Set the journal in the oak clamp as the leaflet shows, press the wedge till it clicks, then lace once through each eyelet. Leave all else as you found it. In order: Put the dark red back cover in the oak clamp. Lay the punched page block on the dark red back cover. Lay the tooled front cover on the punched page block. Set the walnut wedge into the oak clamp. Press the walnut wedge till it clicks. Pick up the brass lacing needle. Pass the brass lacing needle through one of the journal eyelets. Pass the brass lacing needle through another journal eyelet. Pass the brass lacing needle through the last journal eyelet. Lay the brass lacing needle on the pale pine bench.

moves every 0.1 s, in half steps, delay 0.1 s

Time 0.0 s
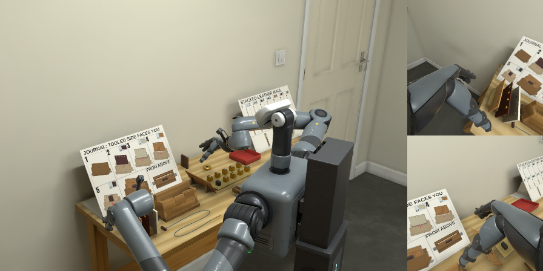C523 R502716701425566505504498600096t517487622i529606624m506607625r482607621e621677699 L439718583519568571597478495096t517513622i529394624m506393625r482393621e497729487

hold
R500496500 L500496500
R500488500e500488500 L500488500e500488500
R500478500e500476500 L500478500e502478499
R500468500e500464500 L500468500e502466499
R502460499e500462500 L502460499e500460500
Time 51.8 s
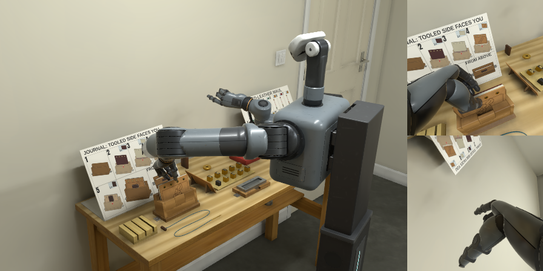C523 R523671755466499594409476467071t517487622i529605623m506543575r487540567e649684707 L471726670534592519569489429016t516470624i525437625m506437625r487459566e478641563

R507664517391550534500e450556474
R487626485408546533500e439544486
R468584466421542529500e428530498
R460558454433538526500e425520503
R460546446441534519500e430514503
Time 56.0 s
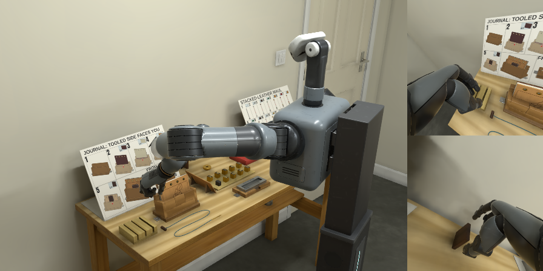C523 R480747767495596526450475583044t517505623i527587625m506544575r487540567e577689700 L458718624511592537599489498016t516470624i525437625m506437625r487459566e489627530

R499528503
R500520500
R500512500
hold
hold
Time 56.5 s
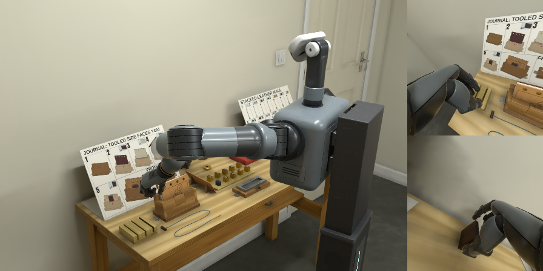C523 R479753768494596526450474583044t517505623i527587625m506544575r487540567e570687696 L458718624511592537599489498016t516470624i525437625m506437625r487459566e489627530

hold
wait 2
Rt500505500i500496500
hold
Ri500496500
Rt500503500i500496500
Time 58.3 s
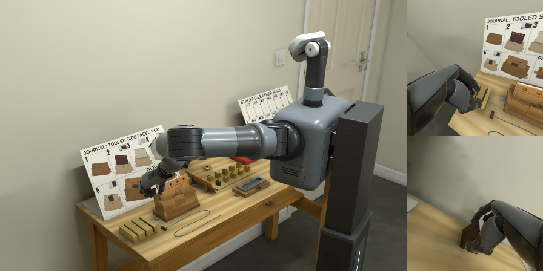C523 R479753768494596526450474583029t515514623i526575625m506544572r487540564e570687696 L458719624511592537599489498016t516470624i525437625m506437625r487459566e489627530

Rt506528494m500500497r500500497
Rm500500497r500500497
Lt500501500i500498500m500501499
Rm500500497r500501498 Lt500510502i501487503m500508493
Lt500525502i502472502m500518476
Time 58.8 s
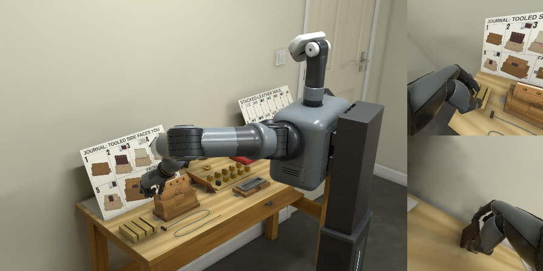C523 R479753768494596526450474583028t515515623i526575625m506544567r487540559e570687696 L458719624511592537599489498016t516470624i525437625m506437625r487459566e489627530

Lt500536499i503465499m500518461
Rm500501498r500501499 Lt501533496i503472496m500510463
Lm500501476
hold
Lm500499496
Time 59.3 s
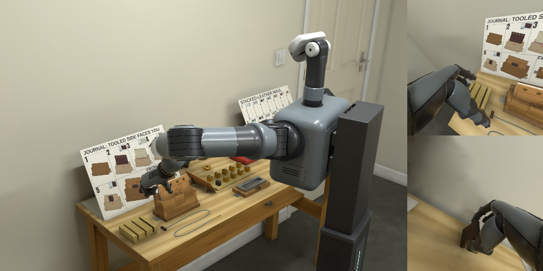C523 R479753768494596526450474583029t515515623i526575625m506545564r487542557e570687696 L458719624511592537599489498067t517510623i529396624m506457579r487459566e489627530

hold
Rt507528494r500501499
hold
hold
hold
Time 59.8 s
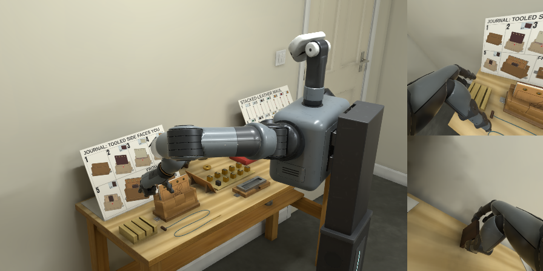C523 R479753768494596526450474583029t516514624i526575625m506545563r486543556e570687696 L458719624511592537599489498071t517513622i529395624m506456575r487459566e489627530

hold
hold
R503482497 Lt500490502i500504501
R506458492 Lt500484502i499509501
R514434483 Lt500483497i499512501
R523420472e563516533 Lt500488493i499510499
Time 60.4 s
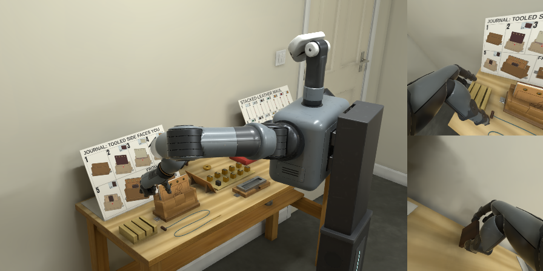C523 R480747767494596526450474583029t517514624i526575625m506545563r486543556e575688698 L458719624511592537599489498055t517501624i528403626m506456575r487459566e489627530

R535416459500498500500 Lt500489486i499509494
R548426445498496501500 Lt500489487i499510487
R559450435497490499500 Lt500489491i499511485
R569474428497486499500 Lt500490497i499510490
R575490424497482499500e597524501 Lt500490499i499511496
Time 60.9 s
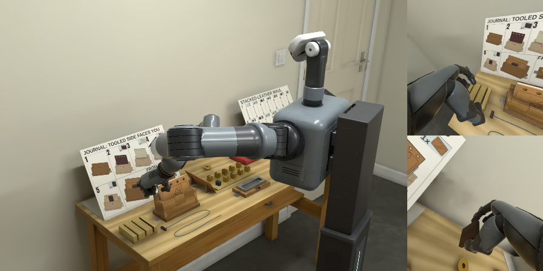C523 R491729753492596526446474580029t517514624i526575625m506545563r486543556e595695704 L458719624511592537599489498026t517482608i527422611m506456575r487459566e489627530

R576494421497480499500e596516499 Lt500489500i499510499
R575496420497480499500e594512493 Li499512500
R573496420497480499500e591508490 L500500500i500505500
R569496419497480499500e587502489 Lt500497500i500505500
R564496417496476499500e581494489 Lt500505499i500503498m500500499
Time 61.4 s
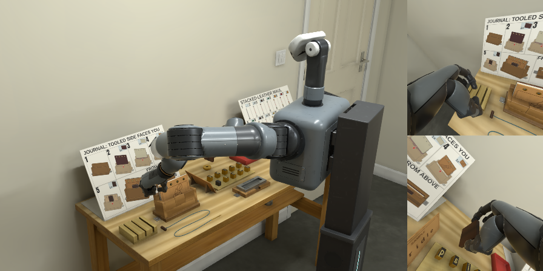C523 R511727731488597523432475569029t517514624i526575625m506545563r486543556e621699703 L458719625511592537599489498007t517469608i525436609m506456575r487459566e489626530

R550494413495470497500e569488493 Lt500505500i500502500m500501500
R531494413495466497500e552486498 Lt500499500i500501500
R511494417496464499500e531486505 Lt500497500
R493494425494462500500
R479492433494462500500 Lt500497498i499505498m500499499r500500499
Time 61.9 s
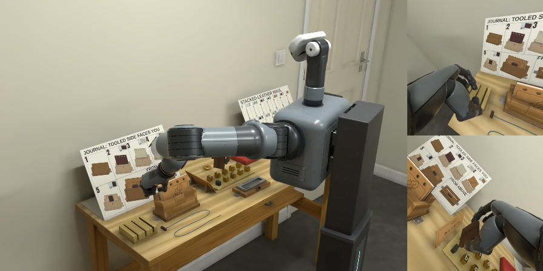C523 R520725708482597515415477547029t517514624i526575625m506545563r486543556e637697701 L458719624511592537599489498006t517470608i525439609m506457575r487459566e489627530

R470492438496462499500 Lt500499500i500501500m500499500r500501500
R461492443496462499500 Lt500498499i500502499
R455492445496462499500 Lt500500501i500497501r500500501
R450490449494464500500
R446490450494464500500 Li500498501
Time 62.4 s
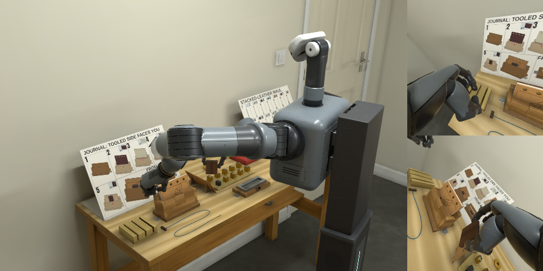C523 R510723691480598505403479515029t517514624i526575625m506545563r486543556e631694707 L458718624511592537599489498004t517468607i525440608m506456575r487460567e489627530

R446490450496462499500
R446490450496462501500
R447492452494464502500
R446492450494464500500
R444490450496462499500
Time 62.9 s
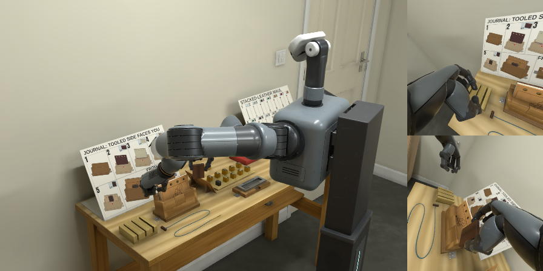C523 R495720678480598494404479482029t517514624i526575625m506545563r486543556e615690712 L458718625511592537599489498004t517468608i525439609m506456575r487460567e489627530

R444490450496462499500
R444492450494464500500
R444500457494466502500
R449522478496474501500
R456542501498484501500
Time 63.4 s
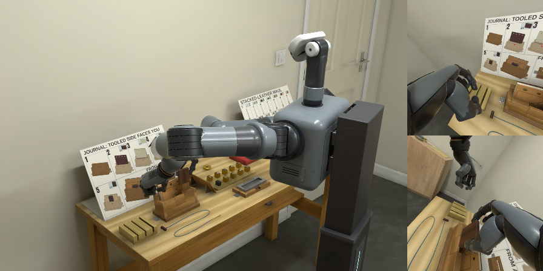C523 R481720665484597484415478452029t517514624i526575625m506545563r486543556e594683714 L458719624511592537599489498004t517468608i525439609m506456575r487460567e489627530

R470544512
R483532514
R494518508500500500500
R499504503
hold
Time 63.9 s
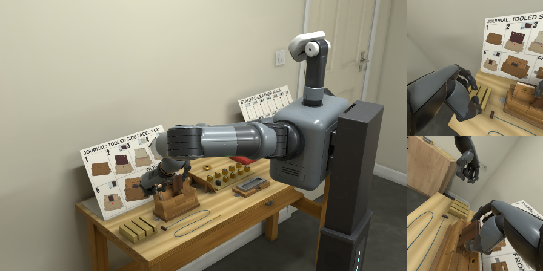C523 R475728668485597482417478448029t517514624i526575625m506545563r486543556e587683711 L458719625511592537599489498004t517468608i525439609m506456575r487460567e489627530

hold
hold
R498506501506500498500
R496512499511498496500
R491520499519496494500
R491530499527496492500
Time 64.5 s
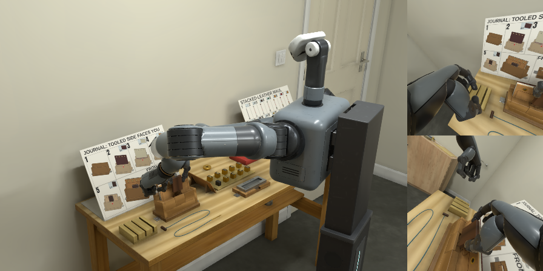C523 R474729668486598486417481447029t517514624i526575625m506545563r486543556e586683711 L458718625511592537599489498004t517468608i525439609m506456575r487460567e489627530

R496528495528498504500
R503520495526502517500t504528494i498474493
R505510494522504524500
R505506494517504526500
R508510498508506531500
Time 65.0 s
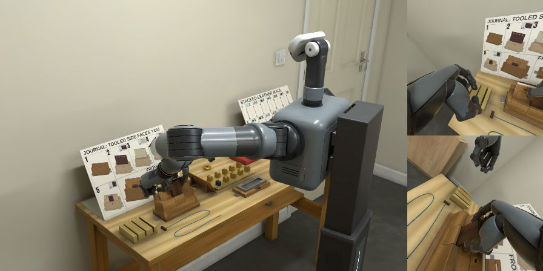C523 R473735667480597510418489444029t517514624i526575625m506545563r486543556e585686708 L458719624511592537599489498004t517468608i525439609m506456575r487460567e489627530

R509514501504508532500
R508512499509508529500
R506508498515506522500
R502506499513504515500
R500504500509502508500
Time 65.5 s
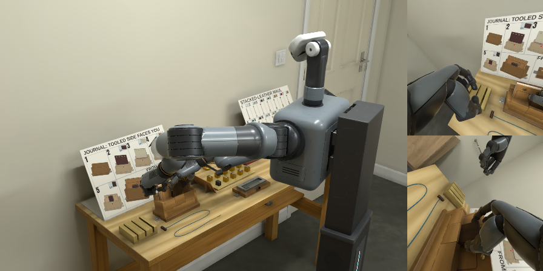C523 R475737667457588521420474446029t517514624i526574625m506545563r486543556e598698701 L458718625511592537599489498004t517468608i525439609m506456575r487460567e489627530

R499504503504502505500
hold
hold
hold
hold
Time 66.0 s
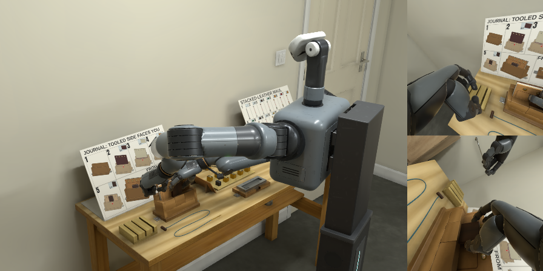C523 R475737668454585525420472446029t517514624i526574625m506545563r486543556e599701699 L458718624511592537599489498004t517468608i525439609m506456575r487460567e489627530

Rt504526495i498477494
R498502501500500500500t502514499i499490500m500500502r500500501
Rt501498502i501510503m500499505r500499503
Rt501483501i503526500m500501507r500499505
Rt500476499i502525498m500500506r500497507
Rt500478497i502517497m500500506r500498507
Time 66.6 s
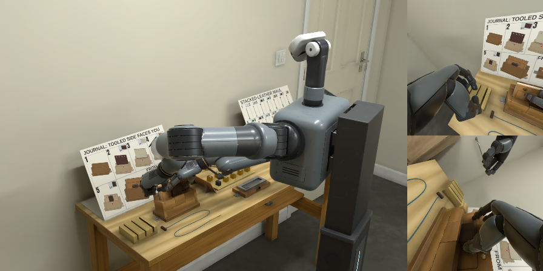C523 R475738668454585525420473446048t517505625i528593627m506545569r487542560e599701699 L458718624511592537599489498004t517468608i525439609m506456575r487460567e489627530

Rt500487497i501508498
Rm500499503r500500503
hold
R501496497502500499500
R503494497508502498500
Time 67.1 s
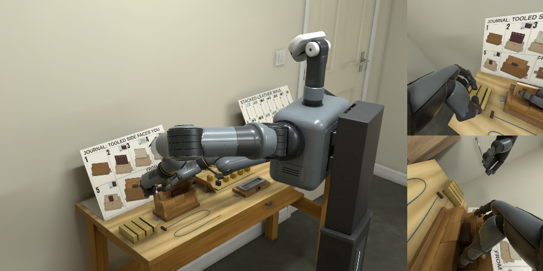C523 R475738668454585525420473446070t517487622i529603624m506544575r487540567e599701699 L458718624511592537599489498004t517468608i525439609m506456575r487460567e489627530

R505490496515506493500
R506486494520508491500
R508482493524508490500
R510480493530510488500
R513478496532510488500
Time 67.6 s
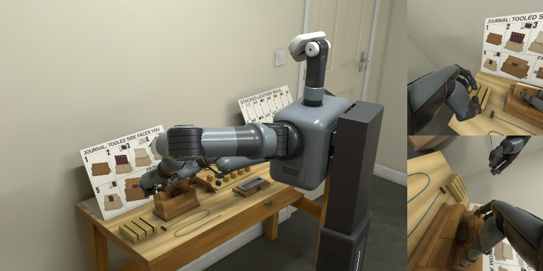C523 R477734667462582542416488448070t517487622i529603624m506544575r487540567e596701697 L458718624511592537599489498004t517468608i525439609m506456575r487460567e489627530

R517478501530510488500e472490498
R528484516522508491500e492490509
R541494537511504496500e528492523
R540506540504502499500
R524518524
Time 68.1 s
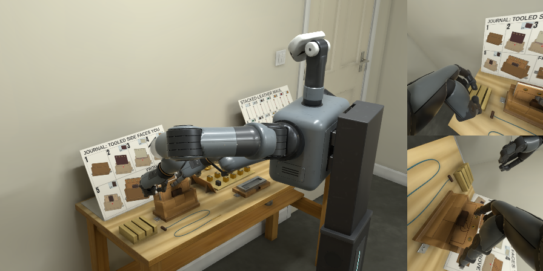C523 R485730672471575560412504453070t517487622i529603624m506544575r487540567e594699699 L458719624511592537599489498004t517468608i525439609m506456575r487460567e489626530

R509520508
hold
hold
hold
hold
